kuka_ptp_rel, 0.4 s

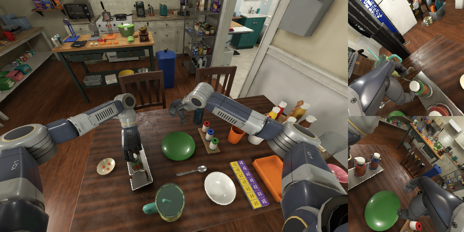R joints 30 72 -78 86 58 -65 23, 573 -52 290, 0 0 -100, 85 53 0, 55, tips 15 12 124, 24 82 126, 6 82 125, -10 40 66, -21 39 60. L joints 27 77 -94 63 106 -107 -134, 446 168 214, 0 1 -100, 99 14 0, 51, tips 15 -14 124, 24 -80 125, 6 -80 125, -10 -40 66, -21 -39 59. Torso joints 664. Base. Camera 116 -5 777, 70 -5 -71, -7 -100 0

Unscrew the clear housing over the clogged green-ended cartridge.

R: PTP_REL {A1 -0.02, A2 -0.06, A3 -0.04, A4 -0.03, A5 -0.06, A6 0.06, A7 0.00}
L: PTP_REL {A1 -1.05, A2 -3.89, A3 -1.27, A4 -3.28, A5 -3.33, A6 2.60, A7 -2.79}
L: GRIP(36.6)
L: SET_thumb({thumb_x 0.1, thumb_y -13.4, thumb_z -1.1})
L: SET_index({index_x -0.1, index_y 6.8, index_z 0.0})
L: SET_middle({middle_x 0.0, middle_y 6.1, middle_z -0.2})
L: SET_ring({ring_x 0.0, ring_y 0.1, ring_z -1.3})
L: SET_little({little_x 0.5, little_y -0.3, little_z -1.1})
